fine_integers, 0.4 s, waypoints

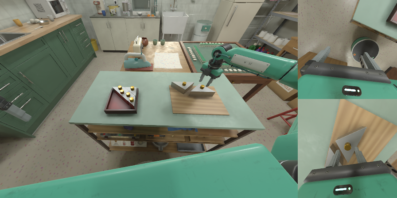R 593 -469 110, 0 1 -100, -94 -35 -1, 48. L 369 445 250, 0 0 -100, 0 -100 0, 110. Base. Camera 130 -12 554, 64 -10 -76, -15 -99 0
59332,-46934,11023,-25680,17893,35,4793,36920,44464,24979,-31402,-9,27,11000,0,0,0

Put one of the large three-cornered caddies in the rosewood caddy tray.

59239,-47527,10223,-25761,17826,29,4793,36954,44564,24882,-31368,-11,30,11000,1,13,5
